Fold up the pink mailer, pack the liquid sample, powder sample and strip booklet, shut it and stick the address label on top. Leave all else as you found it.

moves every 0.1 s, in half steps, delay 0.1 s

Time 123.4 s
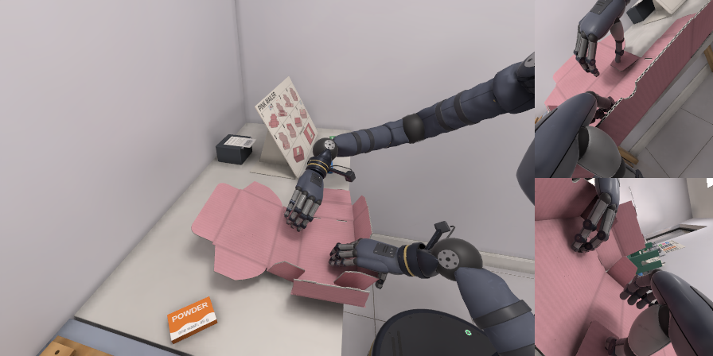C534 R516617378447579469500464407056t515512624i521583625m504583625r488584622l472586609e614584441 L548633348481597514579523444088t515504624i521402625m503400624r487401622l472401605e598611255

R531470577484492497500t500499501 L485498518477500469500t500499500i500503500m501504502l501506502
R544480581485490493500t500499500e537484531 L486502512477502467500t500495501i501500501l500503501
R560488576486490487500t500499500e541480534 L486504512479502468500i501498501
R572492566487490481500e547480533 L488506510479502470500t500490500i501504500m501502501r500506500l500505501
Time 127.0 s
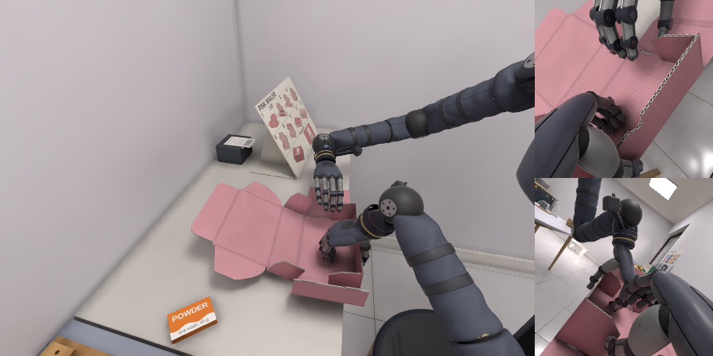C534 R541615388501578437487438423056t516512624i521583625m504583625r488584622l472586609e615581445 L543628353511599493582486444055t515488624i520417625m504419625r487424622l472421609e581609272

R481474515494504464500
R482474511494506466500
R482476511494506466500
R483476513492504464500
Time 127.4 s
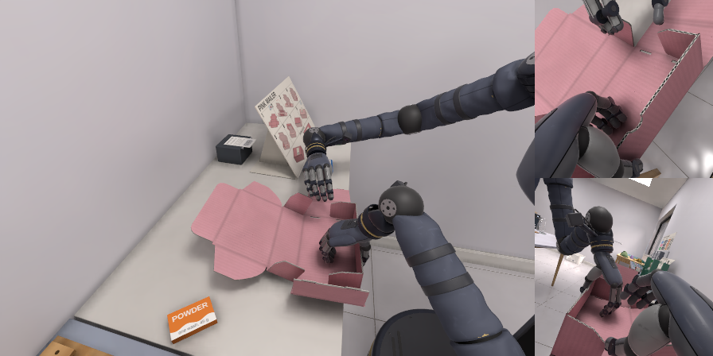C534 R538609391518572433468440427057t515511625i521583625m504583625r488584622l472586609e609579444 L543628353512599493582486444055t515488624i520417625m504419625r487424622l472421609e581609272

R483476513494504464500
R482476511494504466500
R482476511494504466500
R483476513494504464500
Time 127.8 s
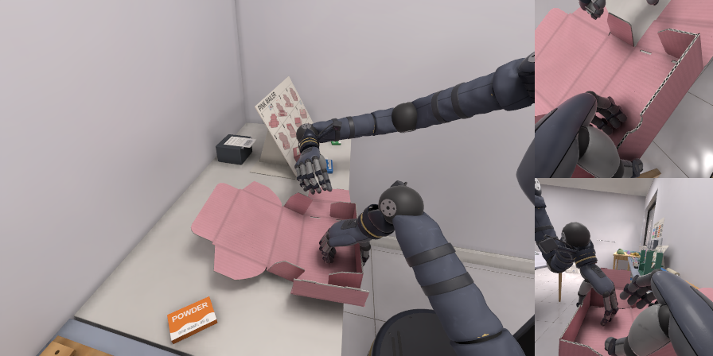C534 R535603393534561429451447431057t515511625i521583625m504583625r488584622l472586609e604576442 L543628353511599493582486444055t515488624i520417625m504419625r487424622l472421609e581609272

R486478512494504466500
R491488506495504481500e489488502
R495498503e497492504
hold
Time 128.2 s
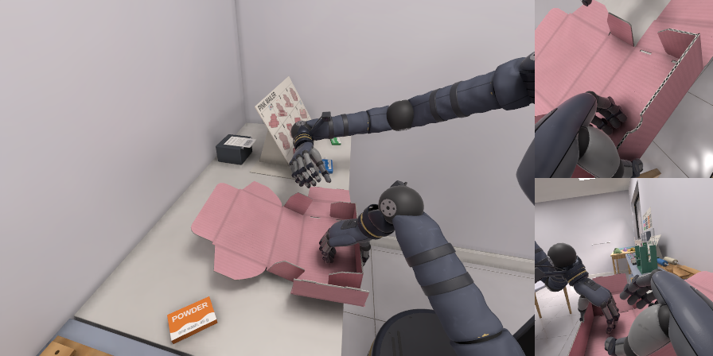C534 R533599395543552426440455434057t515511625i521583625m504583625r488584622l472586609e601574442 L543628353512599493582486444055t515488624i520417625m504419625r487424622l472421609e581609272

R498502500500500500500
R498502500
Rt516508500i501510499m500504501
Rt543529493i502529495m500516501r499511500l499503499
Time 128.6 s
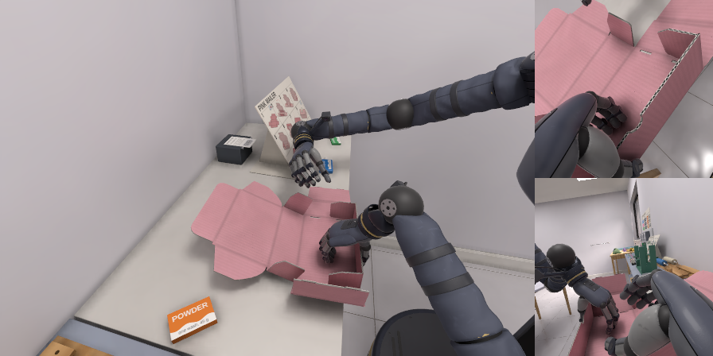C534 R533599395543552426440455434057t515511625i521583625m504583626r488584622l472586609e601574441 L543628353512599493582486444055t515488624i520417625m504419625r487424622l472421609e581608272

Rt553552477i504549481m500541497r498532496l496512496
Rt536568460i505546475m500555484r496550484l491527486
Rt503565455i503525483m501546480r496543480l490528483
Rt485544469i502510491r498522486l493522483
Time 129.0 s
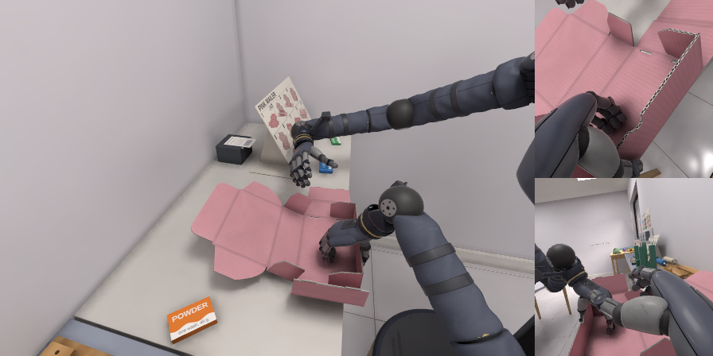C534 R533599395543552426440455434048t574572596i526635605m504633618r484626613l466605601e601574441 L543628353512599493582486444055t515488624i520417625m504419625r487424622l472421609e581608272

Rt485521486i501506494m500511491r499510491l496512489
Rt493506496m500507493r499507493l499506494
R498506500t495502501l499502497
R494536497507506497500t497501500l500502498
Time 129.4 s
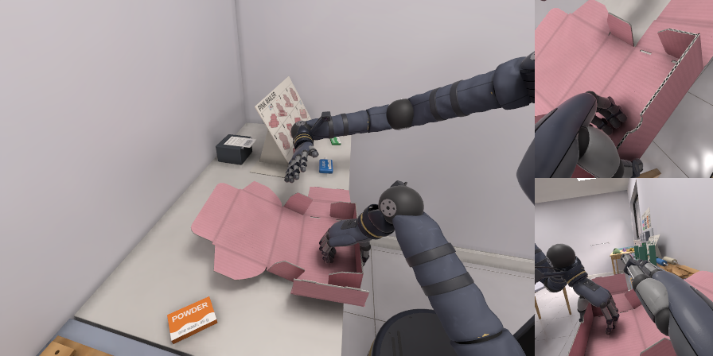C534 R533599395543552426440455434029t558603574i527643597m504652604r483643599l460623586e601574441 L543628353512599493582486444055t515488624i520417625m504419625r487424622l472421609e581608272

R491568494515514497500
R489580492517516497500
R489576494515514497500
R488564498509508497500l499501498
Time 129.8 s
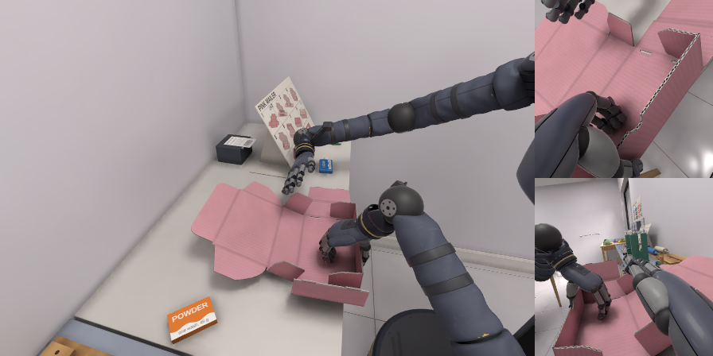C534 R531613394537558427433463436029t555604574i527644597m504653602r482645598l460623585e603578439 L543628353512599493582486444055t515488624i520417625m504419625r487424622l472421609e581608272

R490552500504504501500
R496534499
R506518499l500501499
R514508501499496508500
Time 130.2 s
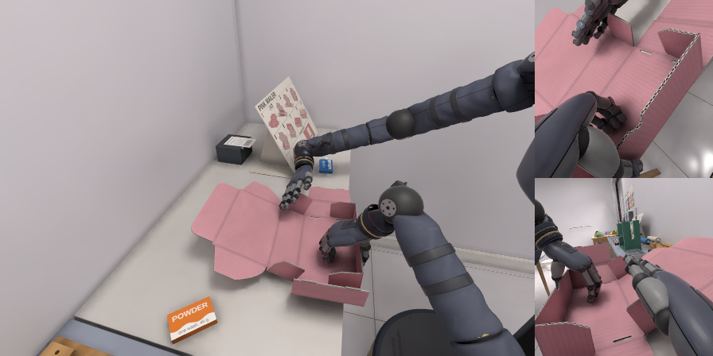C534 R530622393535560428431465437029t555604574i527644597m504653602r482645598l460622586e601580436 L543628353512599493582486444055t515488624i520417625m504419625r487424622l472421609e581608272

R520508502499494516500e518504511
R520508502498492520500e518504511
R518506501496492520500l500500499
R516506501497490518500l500499500
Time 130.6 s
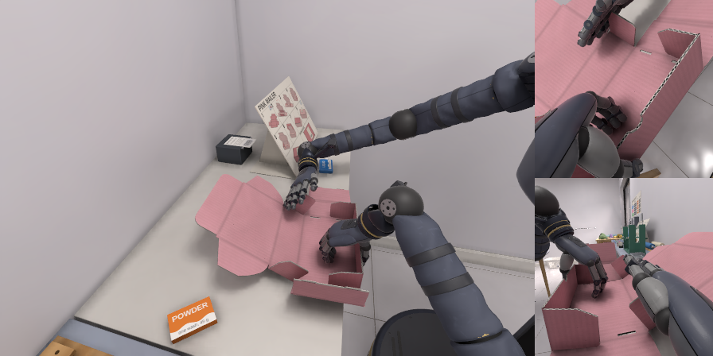C534 R534624394531563429439456434029t555604574i527644597m504653602r482645597l460624584e605582438 L543628353511599493582486444055t515488624i520417625m504419625r487424622l472421609e581609272

R516508501497490518500
R518512501497490518500
R518512501499490518500
R516514501499490516500l500500499
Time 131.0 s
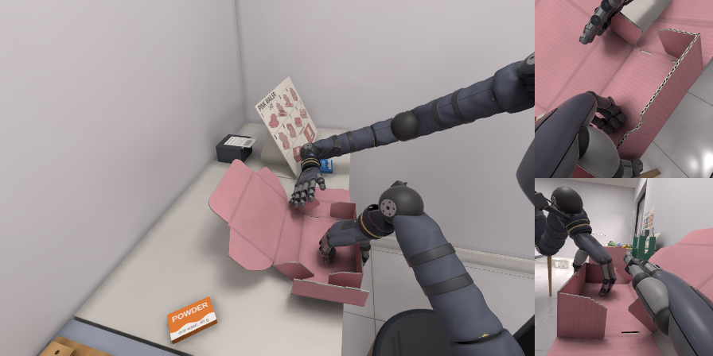C534 R537624394526566429451446432029t555604574i527644597m504653602r482645597l460623585e606583438 L543628352512599493582486444055t515488624i520417625m504419625r487424622l472421609e581609272

R516514501499488516500l500500499
R516516501499488516500l500499499
R516516501499488516500l500500498
R516518501499488516500l499501497
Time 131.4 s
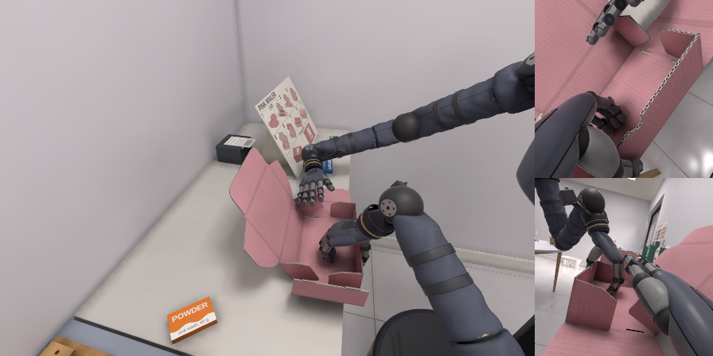C534 R539626395521569431465439429029t555604574i527644597m504653602r482645597l460623585e607584438 L543628352512599493582486444055t515488624i520417625m504419625r487424622l472421609e581609272

R514518502501488516500l499501497
R514518502501488514500l499502496
R512518502501488514500l499502496
R512518502500488512500l500502495
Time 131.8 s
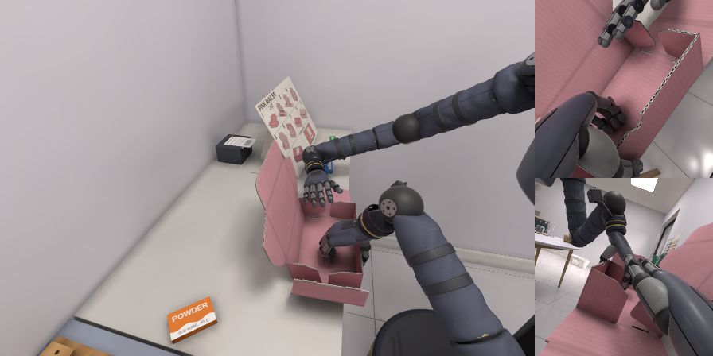C534 R542629395517572433480436426029t555604574i527644597m504653602r482645597l459625583e607585437 L543628353512599493582486444055t515488624i520417625m504419625r487424622l472421609e581609272

R512518502501488514500l500502495
R512522502503488519500l500502495
R512524502504486523500l500502495
R508522501505488519500l500502495e498496500
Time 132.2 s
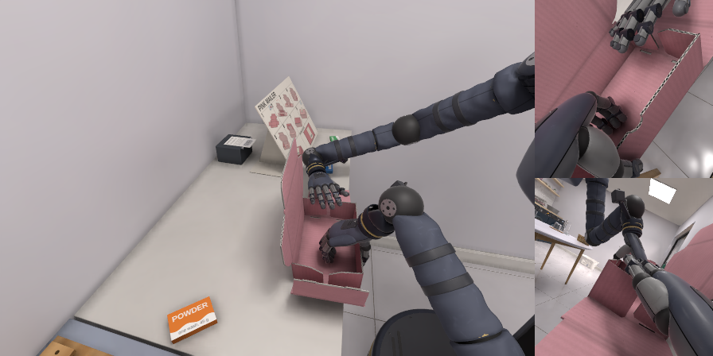C534 R544632396512575435496435425029t555604574i527644597m504653602r482645597l459627580e607585436 L543628353512599493582486444055t515488624i520417625m504419625r487424622l472421609e581609272

R500518500503494515500l500502495
R491518503505498515500l501501496
R489518502505498517500l501501497
R492514501504498511500i500499501l501500498
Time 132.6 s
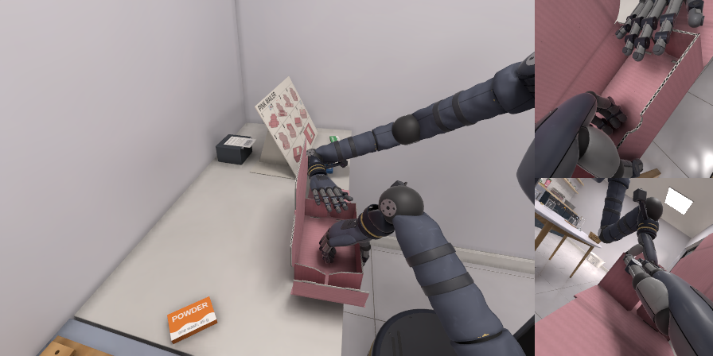C534 R543635396504578437508437423030t555604574i527644597m504653602r482645597l459629577e607585436 L543628352512599493582486444055t515488624i520417625m504419625r487424622l472421609e581608272

Ri500499501l500500499
R500510500l500500499
Ri500499501l500499499
R500510500i500498502l500499499 L505514495497502495500i501502501
Rl500499499 L512502492503502507500t500501500i501501501m500498501r500497500l500498500
